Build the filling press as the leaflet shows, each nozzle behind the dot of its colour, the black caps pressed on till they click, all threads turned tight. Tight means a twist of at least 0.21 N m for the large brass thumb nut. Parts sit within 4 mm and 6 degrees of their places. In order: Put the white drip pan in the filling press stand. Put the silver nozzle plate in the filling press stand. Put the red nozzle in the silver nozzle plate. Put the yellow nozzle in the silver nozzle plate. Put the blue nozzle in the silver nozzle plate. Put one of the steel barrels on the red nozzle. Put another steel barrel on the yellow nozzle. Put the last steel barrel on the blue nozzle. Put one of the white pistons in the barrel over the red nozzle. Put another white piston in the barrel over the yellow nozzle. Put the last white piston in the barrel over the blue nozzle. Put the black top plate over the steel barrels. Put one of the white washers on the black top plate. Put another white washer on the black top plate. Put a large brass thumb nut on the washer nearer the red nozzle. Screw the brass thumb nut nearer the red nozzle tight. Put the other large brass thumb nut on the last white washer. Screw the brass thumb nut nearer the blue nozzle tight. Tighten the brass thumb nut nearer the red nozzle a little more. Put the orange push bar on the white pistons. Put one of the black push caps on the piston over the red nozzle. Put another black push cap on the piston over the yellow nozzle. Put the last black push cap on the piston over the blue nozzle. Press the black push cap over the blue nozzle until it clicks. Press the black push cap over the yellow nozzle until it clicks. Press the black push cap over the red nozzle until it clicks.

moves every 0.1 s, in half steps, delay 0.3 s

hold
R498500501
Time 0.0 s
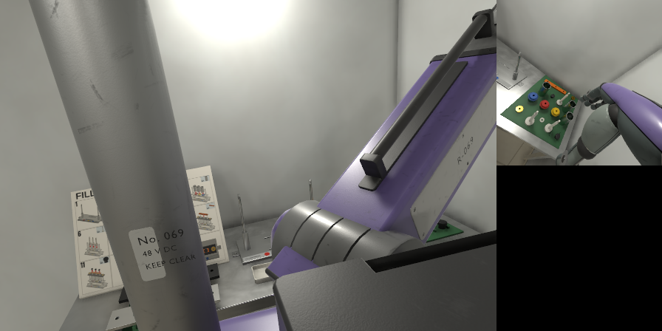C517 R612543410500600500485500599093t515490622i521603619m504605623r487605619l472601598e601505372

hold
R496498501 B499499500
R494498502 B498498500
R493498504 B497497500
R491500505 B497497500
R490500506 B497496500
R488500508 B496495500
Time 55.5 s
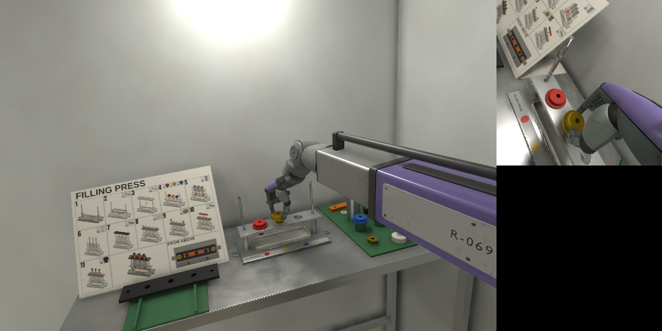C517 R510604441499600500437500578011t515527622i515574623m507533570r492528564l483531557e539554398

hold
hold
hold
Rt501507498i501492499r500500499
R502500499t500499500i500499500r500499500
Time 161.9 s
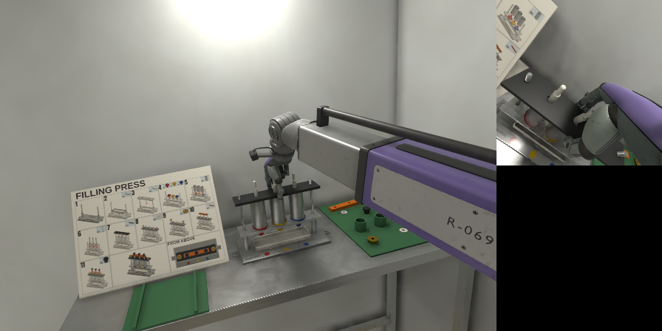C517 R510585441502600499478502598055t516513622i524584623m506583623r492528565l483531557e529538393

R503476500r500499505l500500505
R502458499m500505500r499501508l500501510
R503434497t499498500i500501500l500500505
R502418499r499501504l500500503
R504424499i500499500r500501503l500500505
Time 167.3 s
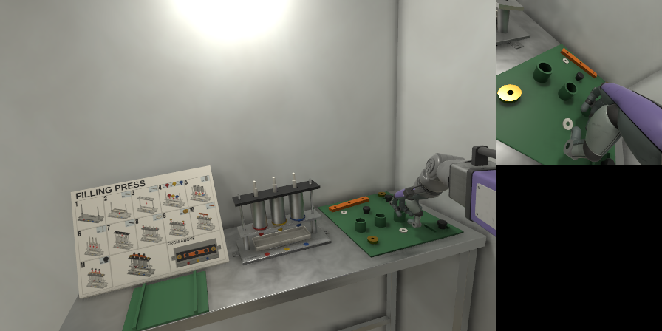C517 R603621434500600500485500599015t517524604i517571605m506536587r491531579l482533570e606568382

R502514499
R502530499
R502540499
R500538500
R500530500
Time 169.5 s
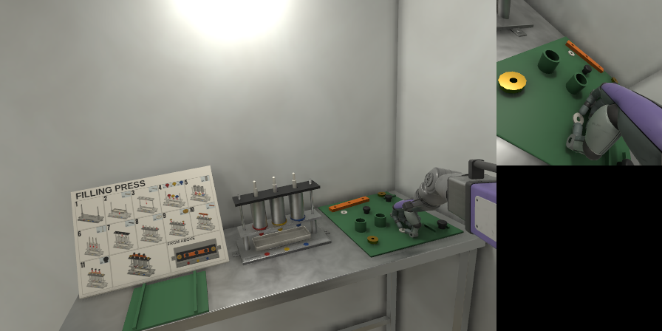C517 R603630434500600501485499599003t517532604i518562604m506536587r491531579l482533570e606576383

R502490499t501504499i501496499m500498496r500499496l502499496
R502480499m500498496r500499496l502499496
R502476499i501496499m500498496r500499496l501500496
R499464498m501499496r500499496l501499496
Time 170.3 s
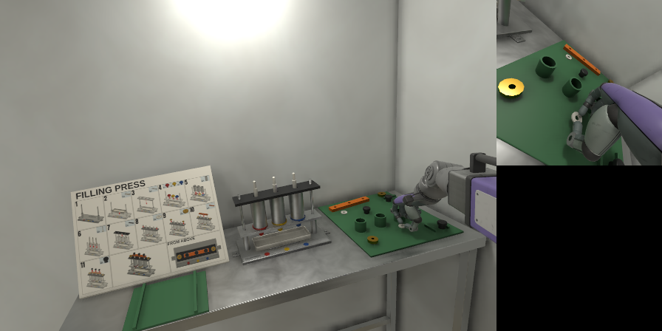C517 R603623434500600500485500599000t518533604i519561605m507533579r492529571l483531562e606570383

R445392500501488502500i501496498m500500499r500501498
R429402501500484503500t500502499i501495498m500500498r500500497
R415414500500480503500t500503498m500500497l501500499
R405424501500478503500r500500496
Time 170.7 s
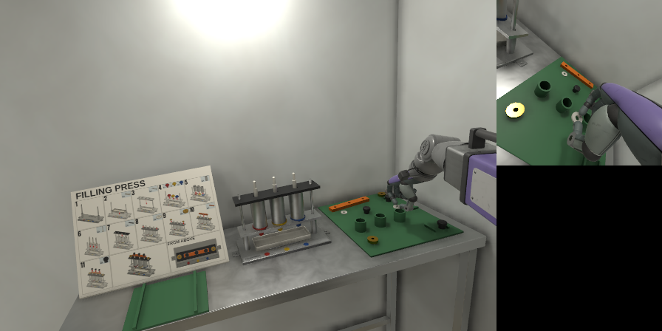C517 R597606434500600500480500598000t518533604i518562604m507533577r492529569l483531561e603558383

R398432501500476503500m500500498l501500499
R392442501498474504500
R389450501498474504500
R384458500498474504500
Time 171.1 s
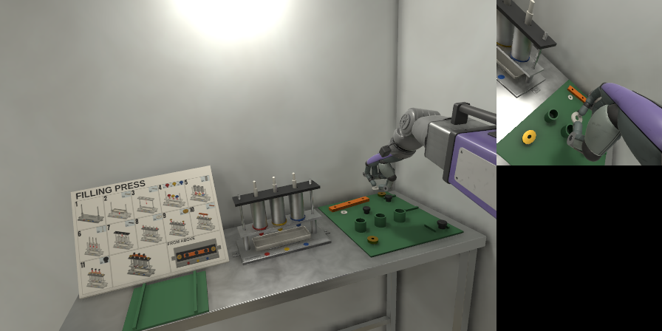C517 R578588435499600500466500594000t518533604i519562605m507533574r492529567l483531559e590542385

R384462500498474504500
R384468500498472504500
R382470502500472503500
R382474502500472503500
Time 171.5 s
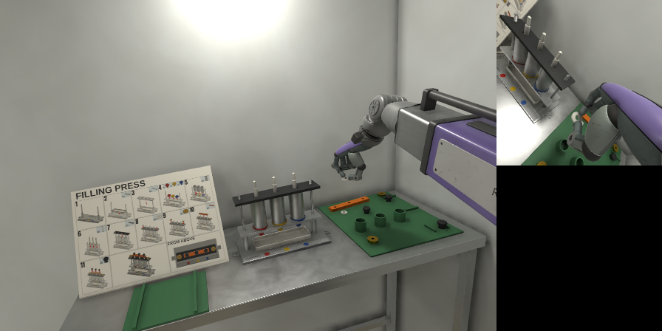C517 R558581435498600498452500588000t518534604i519562605m507533573r492529567l483531559e580536388

R382476502498472504500
R384478500498472504500
R382478502498472504500
R382478502497474503500
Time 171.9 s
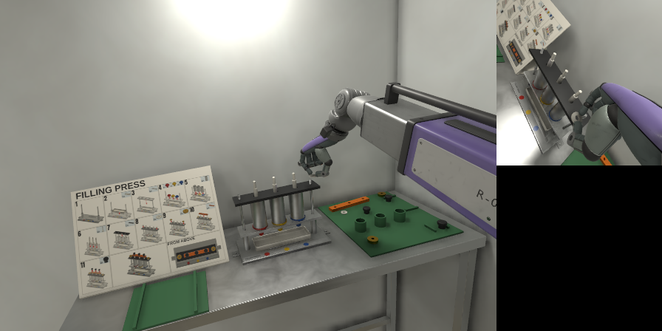C517 R532575435497600497435500576000t518534604i519562605m507533573r492529567l483531559e560530394

R379476502497472503500
R381480500498472504500
R384488500498472504500
R388508499498474504500
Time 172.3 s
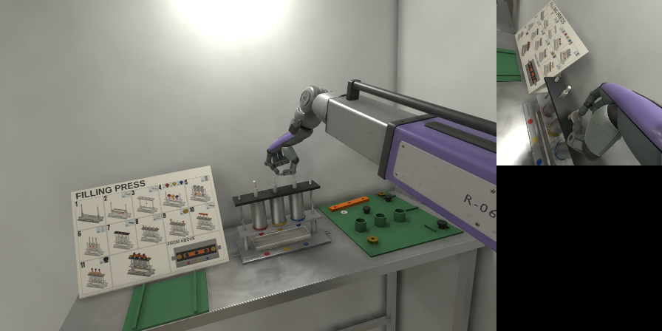C517 R509571436497600494422501562000t518534604i519562605m507533573r492529567l483531559e542526401

R402536500498478501500
R431552499500484503500
R466552500
R492536499
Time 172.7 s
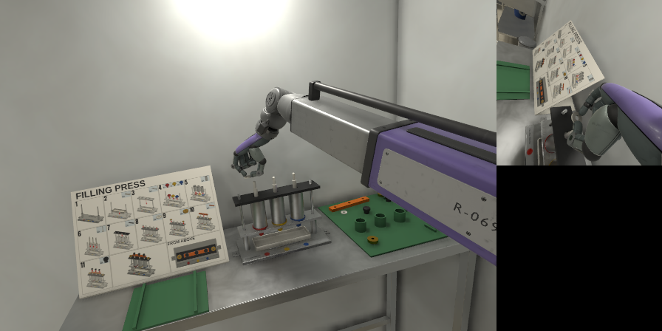C517 R489571436497600493413501549000t518534604i519562605m507533573r492529567l483531559e529525406

R502516499500500500500
hold
hold
hold
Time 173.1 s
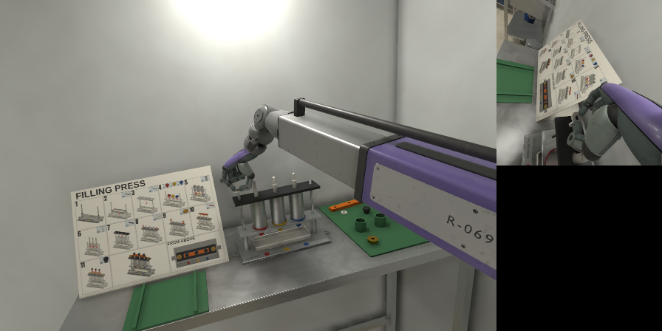C517 R482580436496600492410500544000t518534604i519562605m507533573r492529567l483531559e521534409

hold
hold
R504496499
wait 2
R503498497
R503498497
hold
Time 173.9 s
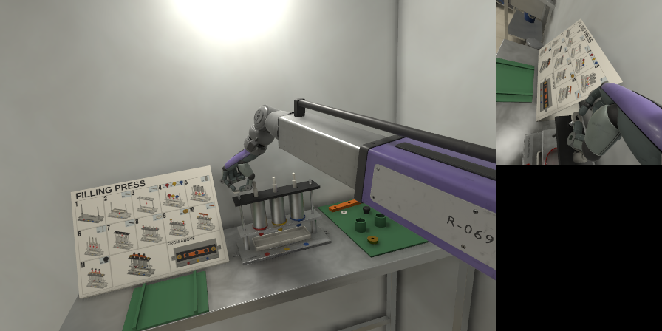C517 R482580436497600492410500544000t518534604i519562605m507533573r492529567l483531559e521534409

R504496499503500503500
R507496499507500505500
R507496499511500506500
R507498499512500508500
R506498498511500506500
hold
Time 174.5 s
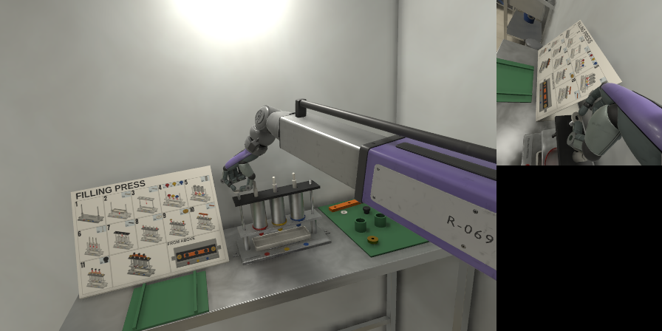C517 R482580436495600494410499544000t518534604i519562605m507533573r492529567l483531559e522534408

hold
hold
R502504499
R502510499
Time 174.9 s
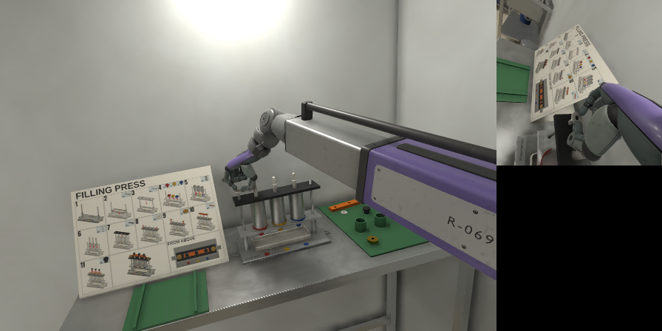C517 R483580437492600501411492544000t518534604i519562605m507533573r492529567l483531559e524536405

R502512499
R504512499t499502499i501494497m500500499r500500498
R504512499
R504512499
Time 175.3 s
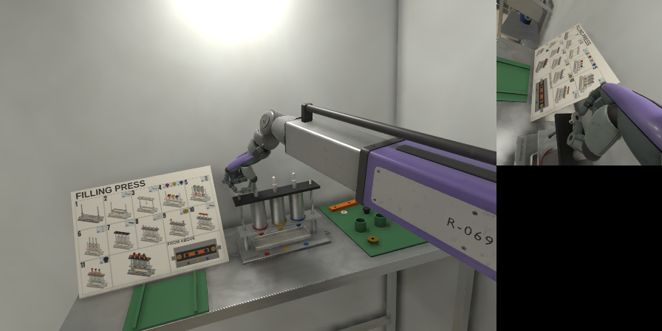C517 R483582437492600500411492544000t518534604i519562605m507533573r492529567l483531559e524537405

R503512497
R503512497
hold
hold
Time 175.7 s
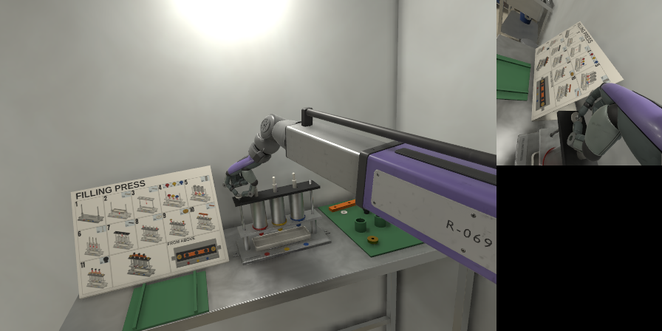C517 R483584437492600501411492544000t518533604i519561605m507533573r492529566l483531559e524539405

Rt500501499i501496498m500500501r499500499
Ri501497498m500500503r499500501l500500503
Ri501496498
R503498497i500498499m500500501l500500501
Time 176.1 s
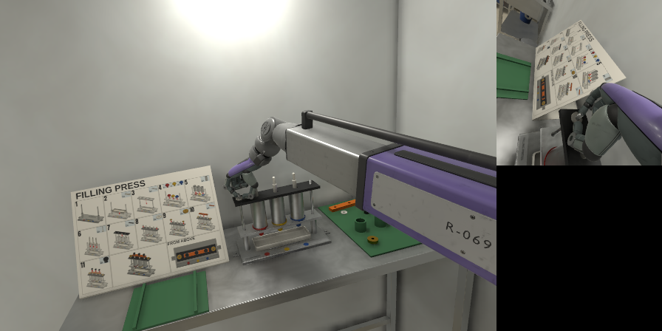C517 R483586437492600501411492544000t517533604i519561605m507533573r492529566l483531559e524541405

R503500497t500499500i499500500m500500498r501500498l501500499
hold
Ri500501500
Rt500498500i500501500r500500499
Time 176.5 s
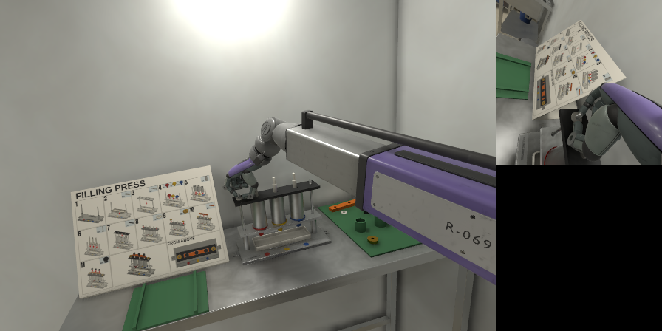C517 R483586437492600500411492544000t518534604i519562605m507533575r492529568l482531560e524541405

Rt500498500i500502500
R502496499t500495500i499505501m500500501r499500500
Rt500492502i499508501m500502504r499500503l499501504
R502484499t500493500i499507500m500503506l499500505
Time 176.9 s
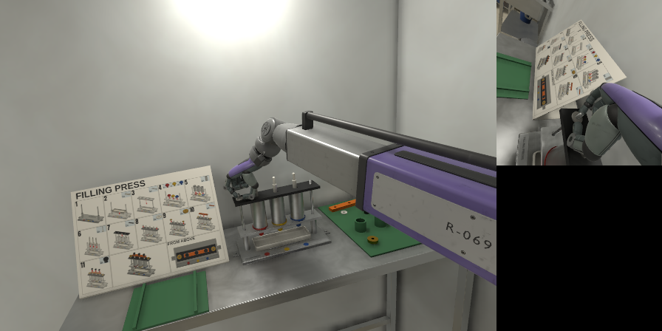C517 R483586437492600501411492544002t517532604i518563605m507533573r493529567l483531559e525541405

R502468499t499496500m500502509r499500503
R508444501m500501506r500501503l500500506
R520420504m500501504r500501503
R543414516500498500500m500501503r500501503l501501505
